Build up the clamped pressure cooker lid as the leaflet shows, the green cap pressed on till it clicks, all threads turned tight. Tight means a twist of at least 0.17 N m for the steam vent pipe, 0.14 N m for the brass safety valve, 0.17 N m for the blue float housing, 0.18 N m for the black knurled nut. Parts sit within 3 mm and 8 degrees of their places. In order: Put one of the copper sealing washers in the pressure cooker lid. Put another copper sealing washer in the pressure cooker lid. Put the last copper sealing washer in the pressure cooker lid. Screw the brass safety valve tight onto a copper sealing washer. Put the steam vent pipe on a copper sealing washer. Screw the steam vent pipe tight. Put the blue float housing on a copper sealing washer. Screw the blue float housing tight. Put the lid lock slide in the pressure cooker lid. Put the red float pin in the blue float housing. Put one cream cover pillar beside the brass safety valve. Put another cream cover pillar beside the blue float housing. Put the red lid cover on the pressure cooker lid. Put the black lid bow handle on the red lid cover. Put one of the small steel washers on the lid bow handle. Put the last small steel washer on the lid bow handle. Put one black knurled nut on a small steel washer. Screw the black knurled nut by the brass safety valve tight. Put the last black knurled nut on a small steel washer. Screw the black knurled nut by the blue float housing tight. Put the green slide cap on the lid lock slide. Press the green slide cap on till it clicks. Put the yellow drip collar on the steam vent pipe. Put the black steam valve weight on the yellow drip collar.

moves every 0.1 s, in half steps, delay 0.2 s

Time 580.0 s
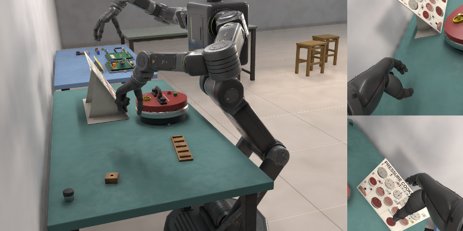C520 R421564707500600500419500441096t515488623i521606624m504606625r487607622l472604602e485547777 L456616583500600500588500452051t515486625i523420626m507420626r490460566l478461559e533558517

L462490408500472500500t500498500i500502500m500502500
L454496397500470500500t500493499i500504500m500504499r500500498l501500499
L454500394500468500500t500498500i500501500m500501500r500501500l501500500
L454504394500468500500t500501500r500500501
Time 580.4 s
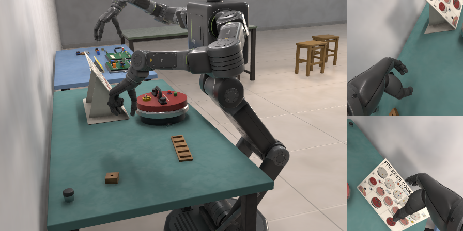C520 R421564707500600500419500441096t515488623i521606624m504606625r487607622l472604602e485547777 L450613570500600500594500465044t515482624i523424625m506424625r490460566l478461559e536556516

L455508392500468500500r500500501l500500501
L454510394499468502500
L453512396497468501500e479500504
L454516394497468501500e474502506
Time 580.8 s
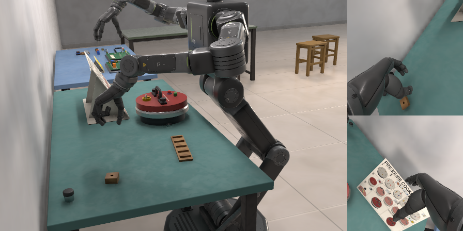C520 R421564707500600500419500441096t515488623i521606624m504606625r487607622l472604602e485546777 L440613549500600501599500486041t515481624i523425625m507425625r490460566l479461559e537556516

L454518394497468501500e468504508
L455522395500468500500
L453522399499468502500
L455528400499468502500
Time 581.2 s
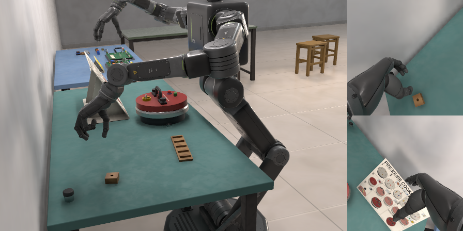C520 R421564707500600500419500441096t515488623i521606624m504606625r487607622l472604602e485546777 L431617527500600500600500509041t515481624i523425625m507425625r490460566l479461560e532557517

L457536401497470501500
L459544409497472501500
L464552421497474501500
L475560443497478501500
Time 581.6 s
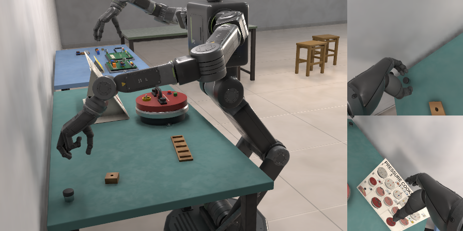C520 R421564707500600500419500441096t515488623i521606624m504606625r487607622l472604602e485547777 L422623507500600501595499530042t515481624i523425625m507425625r490460566l479461560e522560521

L484558466497484501500
L494538485499490502500
hold
L501500498
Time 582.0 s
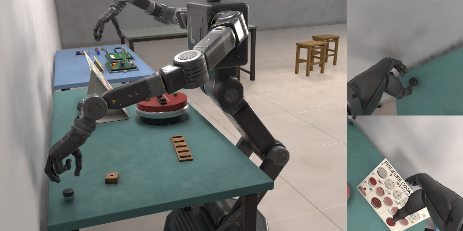C520 R420564706500600500419500441096t515488623i521606624m504606625r487607622l472604602e485547777 L416634494500600500590499544042t515481624i523425625m507425625r490460566l479461560e510567528

hold
hold
L501498503
hold
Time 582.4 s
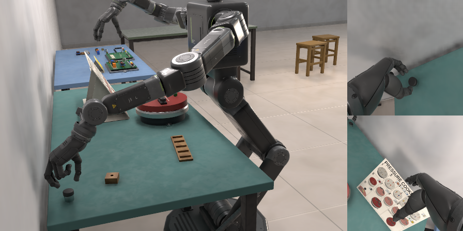C520 R421564707500600500419500441096t515488623i521606624m504606625r487607622l472604602e485547777 L416636493500600500589500546042t515481624i523425625m507425625r490460566l479461560e509568529

hold
L502512501
L500526500
L501536503
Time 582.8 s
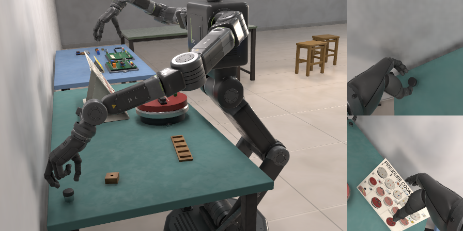C520 R420564707500600500419500441096t515488623i521606624m504606625r487607622l472604602e485547777 L416636494500600500589500546042t515481624i523425625m507425625r490460566l479461560e509568529

L500532500
L502526501
L503520499
hold
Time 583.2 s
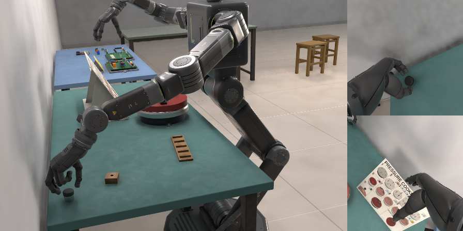C520 R420564707500600500419500441096t515488623i521606624m504606625r487607622l472604602e485547777 L415643494500600500589500546042t515481624i523425625m507425625r490460566l479461560e507571532

L502502501
hold
Lt500495500i500504500m500505500
hold
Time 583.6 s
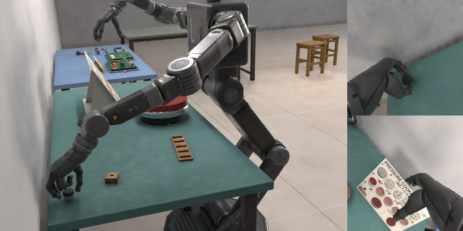C520 R420564707500600500419500441096t515488623i521606624m504606625r487607622l472604602e485547777 L415645494500600500589500546042t515481624i523425625m507425625r490460566l479461560e506573533

Li500504500m500505500
Lt500497500i500504500m500505500
Lt500497500i500504500m500505500
Lt499497500i500504500m500505500
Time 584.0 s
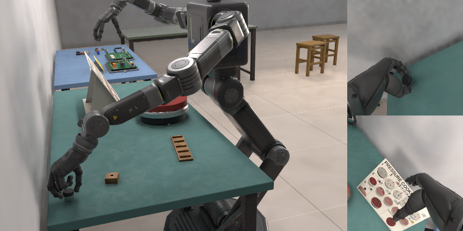C520 R420564707500600500419500441096t515488623i521606624m504606625r487607622l472604602e485547777 L415646494500600500589500546033t515477624i523429625m506430625r490460566l479461560e506573533

Lt499501500i500504500m500501499
Li500504500m500500499
Lt500501500i500504500
Lt500496500i500501500m500502500
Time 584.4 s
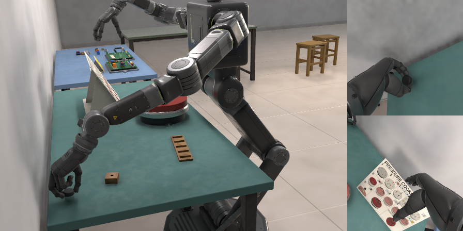C520 R420564707500600500419500441096t515488623i521606624m504606625r487607622l472604602e485547777 L415646494500600500589500546027t515476624i523434625m507433626r490460566l479461560e506573533

Lt501489498i500502499m500505499r500500498l500500498
Lt501489498i500503499r500500497
Lt501489497i499504498m500505498r500500497l501500497
Lt501489497i499505498r500500497
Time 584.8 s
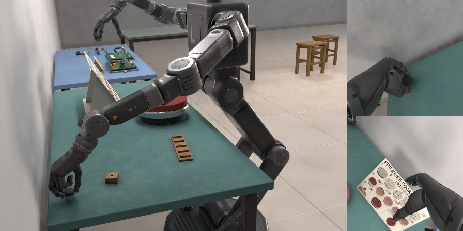C520 R420564707500600500419500441096t515488623i521606624m504606625r487607622l472604602e485547777 L415645494500600500589500546026t515475624i524435625m507434625r490460566l479461559e506573533

Lt501488498i499506499m499507498r500500497l501499498
Lr500500497l500500498
Lt501488497r500500497l500500498
E498500
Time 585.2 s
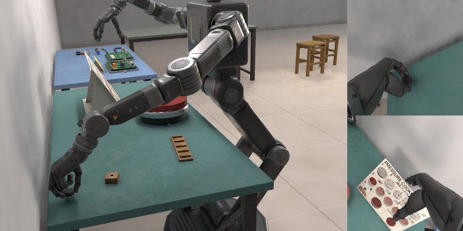C520 R420564707500600500419500441096t515488623i521606624m504606625r487607622l472604602e485547777 L415646494500600500589500546025t515474624i524435625m506434625r490460562l479460556e506573533

Lt501487497r500499497l500499498 E482500
E452500
E418500
Lt500488497i499506498r499499499l500499498 E394500
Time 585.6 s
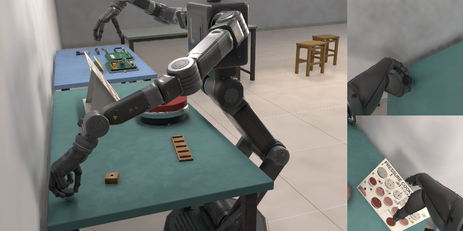C520 R420564707500600500419500441096t515488623i521606624m504606625r487607622l472604602e485547777 L415645494500600500589500546024t515474624i524436625m506435625r490460559l479460554e506573533

E386500
E397500
Lr500498499 E427500
hold
